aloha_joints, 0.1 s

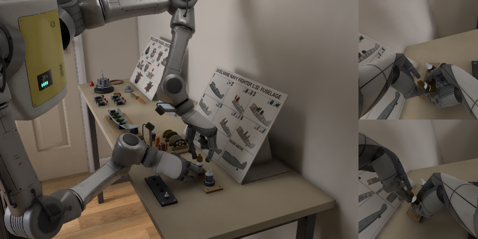R joints 10 4 -66 91 -54 -69 150, 512 108 28, 63 60 -50, 69 -73 0, 9, tips 15 32 134, 17 65 135, 7 49 67, -11 47 60. L joints 92 47 -137 124 1 -49 131, 522 114 68, 0 -2 -100, -94 34 0, 15, tips 15 -28 134, 16 -72 136, 7 -47 80, -11 -43 71. Torso joints 790. Base. Camera 561 -902 597, -10 92 -37, 100 10 -2
[1.614, 0.815, -2.397, 2.172, 0.011, -0.847, 2.282, 0.14, 0.015, -0.028, 0.134, 0.016, -0.072, 0.136, 0.007, -0.047, 0.080, -0.011, -0.043, 0.071, 0.173, 0.071, -1.149, 1.593, -0.941, -1.201, 2.618, 0.09, 0.015, 0.032, 0.134, 0.017, 0.065, 0.135, 0.007, 0.049, 0.067, -0.011, 0.047, 0.060, 0.790, 0.000, 0.000, 0.000]

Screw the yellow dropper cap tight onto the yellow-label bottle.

[1.493, 0.766, -2.186, 2.253, 0.362, -1.281, 2.406, 0.13, 0.015, -0.030, 0.134, 0.016, -0.072, 0.136, 0.007, -0.047, 0.080, -0.011, -0.043, 0.070, 0.176, 0.069, -1.147, 1.589, -0.938, -1.201, 2.615, 0.00, 0.015, 0.054, 0.127, 0.021, 0.044, 0.127, 0.007, 0.048, 0.068, -0.011, 0.047, 0.060, 0.787, 0.000, 0.000, 0.000]
